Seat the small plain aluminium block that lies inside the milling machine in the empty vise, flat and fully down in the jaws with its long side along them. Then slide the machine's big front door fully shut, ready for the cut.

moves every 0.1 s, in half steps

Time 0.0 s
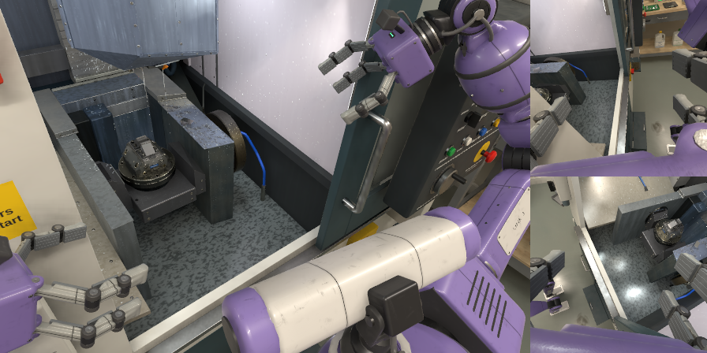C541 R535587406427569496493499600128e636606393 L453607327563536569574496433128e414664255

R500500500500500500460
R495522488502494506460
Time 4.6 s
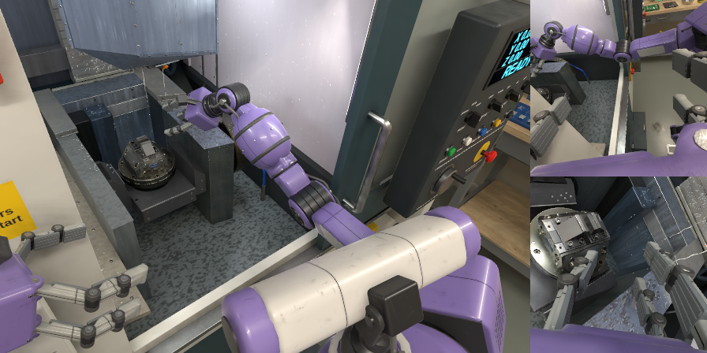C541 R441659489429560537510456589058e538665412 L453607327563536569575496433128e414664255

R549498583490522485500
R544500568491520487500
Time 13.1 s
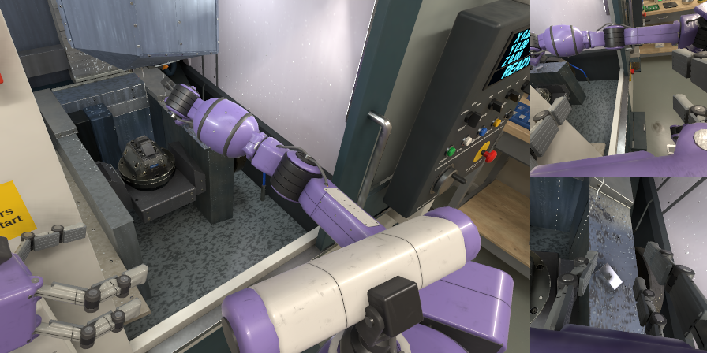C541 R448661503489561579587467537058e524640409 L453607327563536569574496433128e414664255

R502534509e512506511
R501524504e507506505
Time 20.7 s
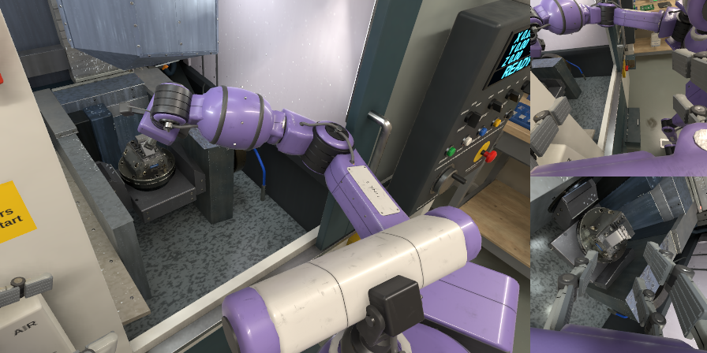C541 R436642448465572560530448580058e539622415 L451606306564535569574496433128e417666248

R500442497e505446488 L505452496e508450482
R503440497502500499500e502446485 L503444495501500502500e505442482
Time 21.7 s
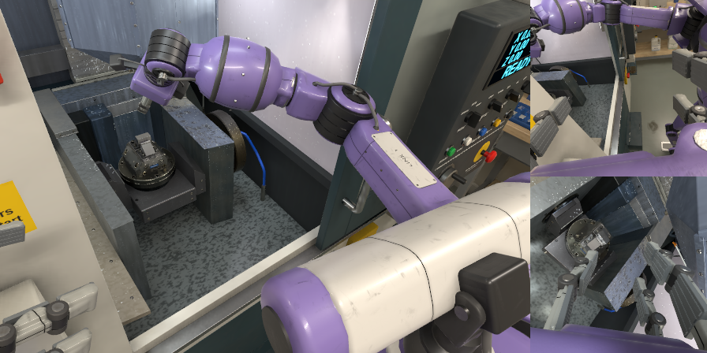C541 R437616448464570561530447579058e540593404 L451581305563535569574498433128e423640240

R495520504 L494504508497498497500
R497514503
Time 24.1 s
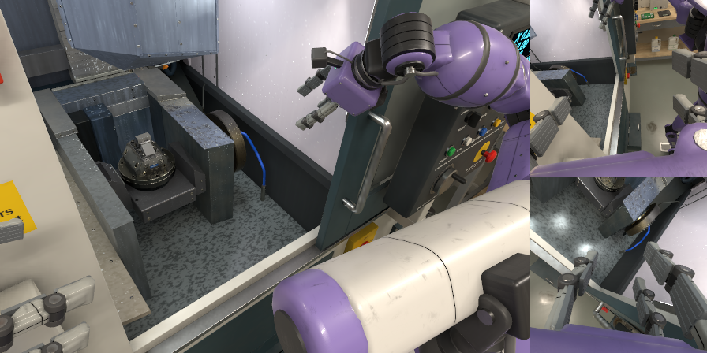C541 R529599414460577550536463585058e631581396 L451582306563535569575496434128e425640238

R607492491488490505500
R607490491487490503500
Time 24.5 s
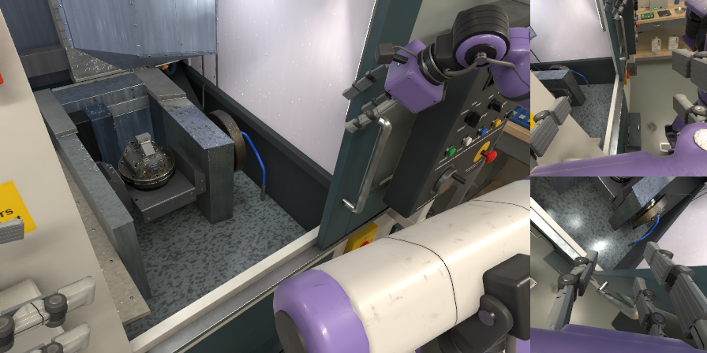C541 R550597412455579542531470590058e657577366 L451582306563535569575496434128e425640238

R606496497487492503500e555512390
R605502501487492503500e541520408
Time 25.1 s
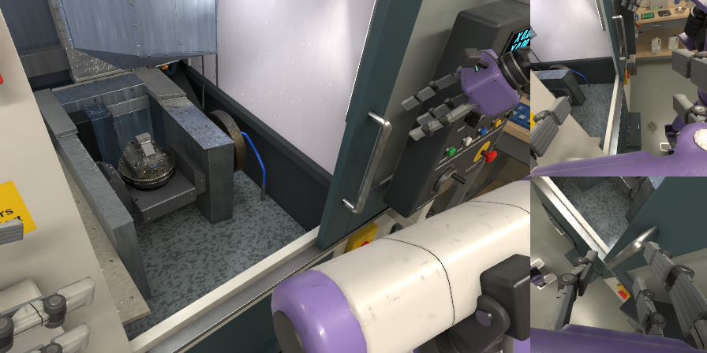C541 R585602414442578524524488596058e670585338 L451582306563535569575496434128e424640238

R506570537489502523500e509524495
R492568534492502521500
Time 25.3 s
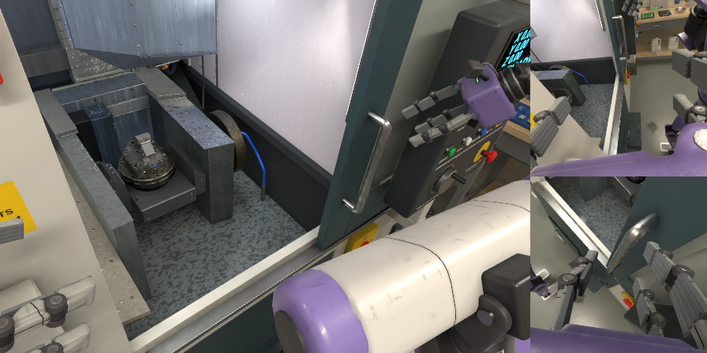C541 R586610418434573521525495597058e671588338 L451582306563535569575496434128e424639238

R491554526493502517500
R495528515495502510500
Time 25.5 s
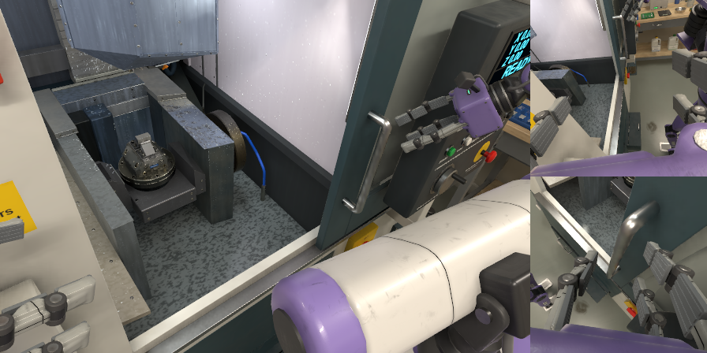C541 R585615421430569519525498597058e671590338 L451582306563535569575496434128e424640238

R498508504
hold
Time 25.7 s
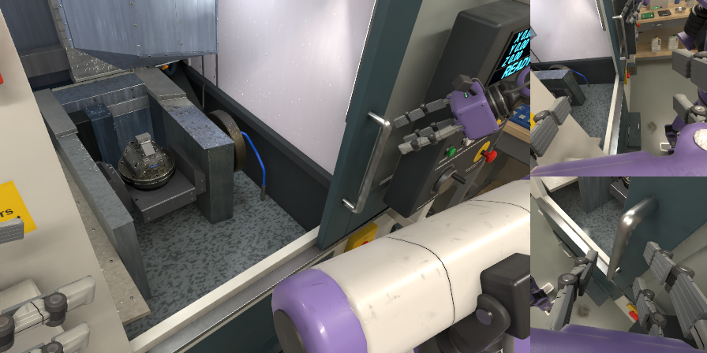C541 R585617422428567518525501597058e671590339 L451582306563535569575496434128e424639238

R500500500
R496504501502500499492
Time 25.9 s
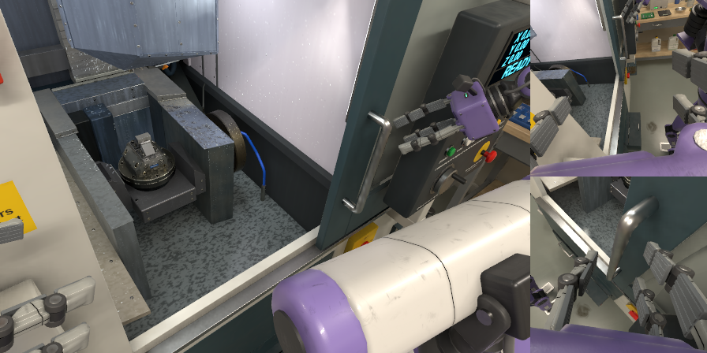C541 R585617422429568518526501597058e671590339 L451582306563535569575496434128e424639238

R478520506501500502500
R460536512503502503500
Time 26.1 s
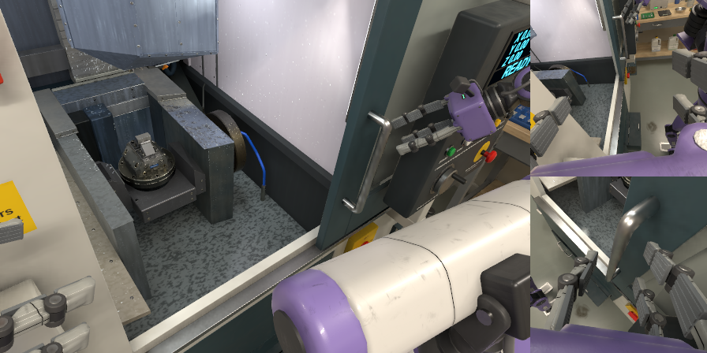C541 R583619422428567519526500597058e671590340 L451582306563535569575496434128e424639238

R452544513
R455540510501502502500
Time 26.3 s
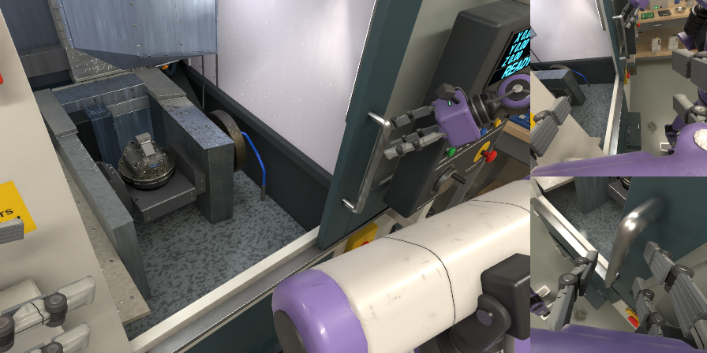C541 R578624424428567520526500596053e670589343 L451582306563535569575496434128e424639238

R461536510501502502500
R468528509
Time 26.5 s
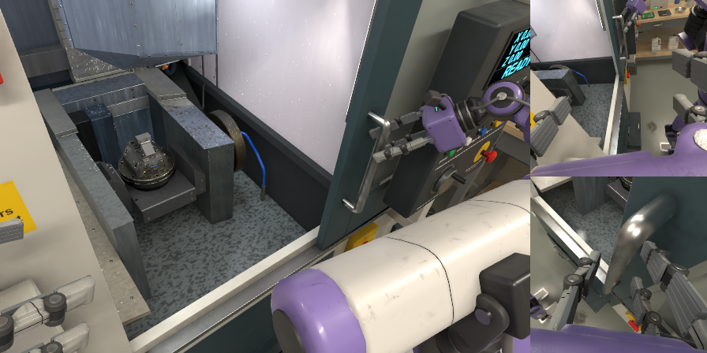C541 R573628425428566520527500596050e669588345 L451582306563535569575496434128e424639238

R481518503 L500500500
R489508502
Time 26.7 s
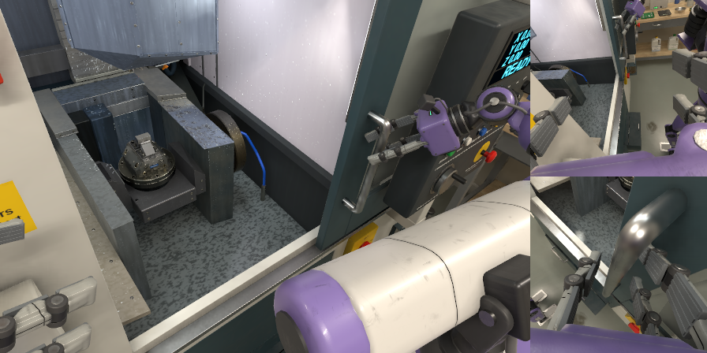C541 R572630425428566521527499596049e669587347 L451582306563535569575496434128e424639238

hold
R496500501500500500462
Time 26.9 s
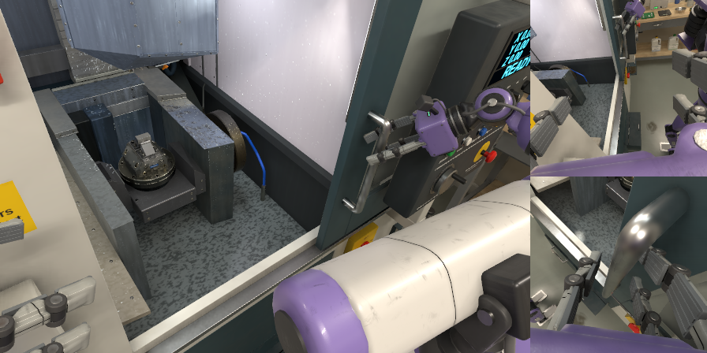C541 R572630425428566521528499596049e669587347 L451582306563535569575496434128e424639238

hold
hold
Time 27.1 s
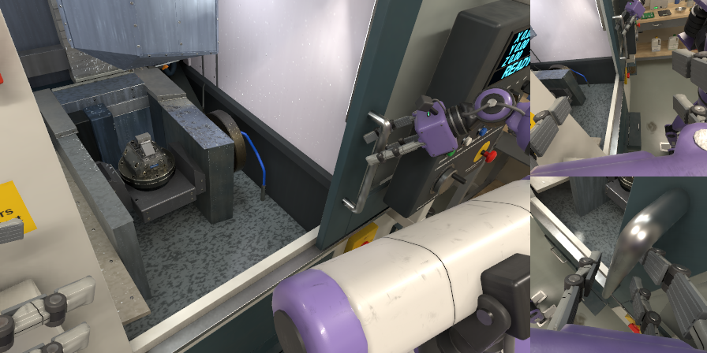C541 R571630425428566521528499596049e669587347 L451582306563535569575496434128e424639238

hold
hold
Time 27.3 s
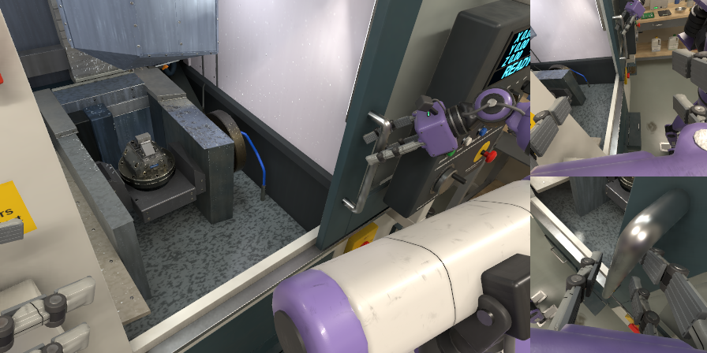C541 R571630425428566521528499596046e669587347 L451582306563535569575496434128e424639238

hold
hold
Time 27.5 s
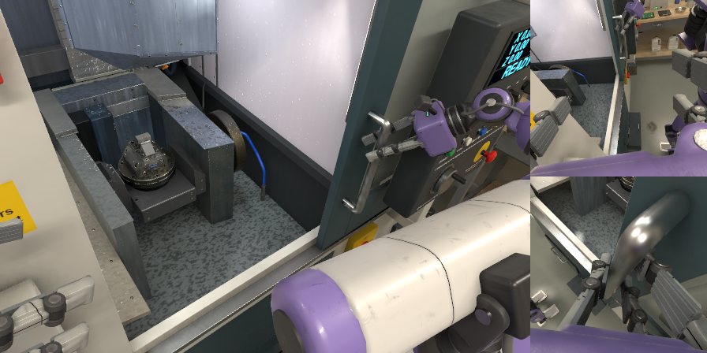C541 R571630425428566521527499596021e669587347 L450582306563535569575496434128e424639238

hold
R499500498497498500500
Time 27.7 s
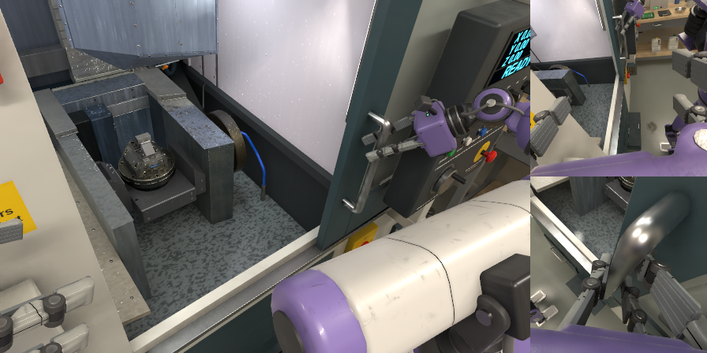C541 R571630425428566522528499596021e669587347 L451582306563535569575496434128e424639238

R484500488497494500500
R466500474497490500500e498506515
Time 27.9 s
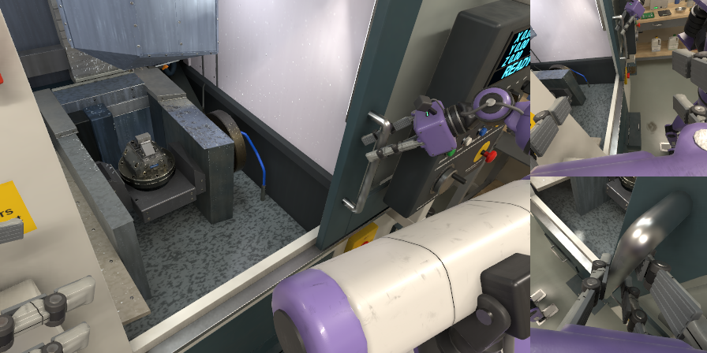C541 R571630425428566521527499596021e669587347 L451582306563535569575496434128e424639238

R445500458498484501500
R427500444498480501500
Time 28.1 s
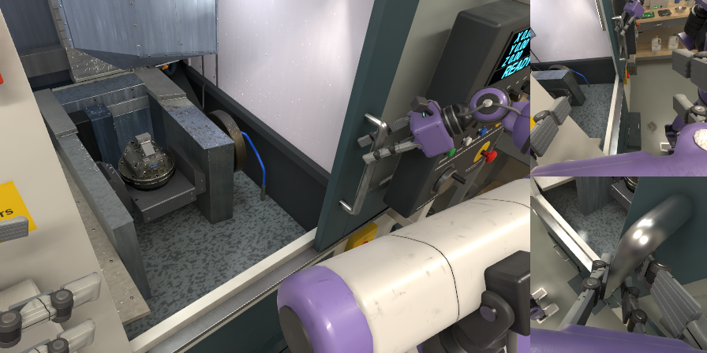C541 R567630422427566518522498597021e668588349 L452582307563536569575496434128e424639238

R412500433498476501500
R403500426497472500500
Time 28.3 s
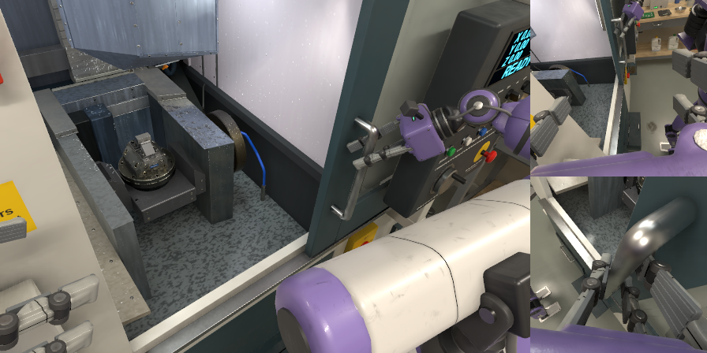C541 R559630416426566512515498599021e667587353 L451582306563535569575496434128e424639238

R401502424496470501500
R401502424497472503500
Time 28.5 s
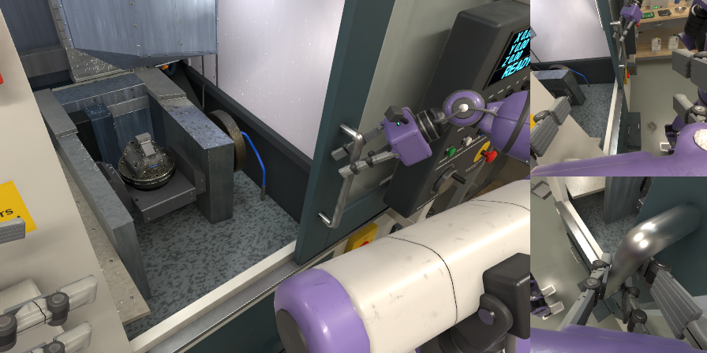C541 R552630411426567506506499600021e664586359 L451582306563535569575496434128e424639238

R403502426497472503500e464498571
R403502426497472503500
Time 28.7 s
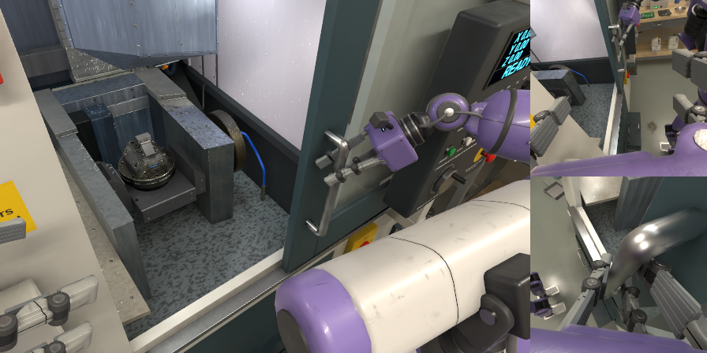C541 R540630401425567497495498600021e661585366 L451582306563535569575496434128e424639238

R404502424496472501500
R404502424496474501500
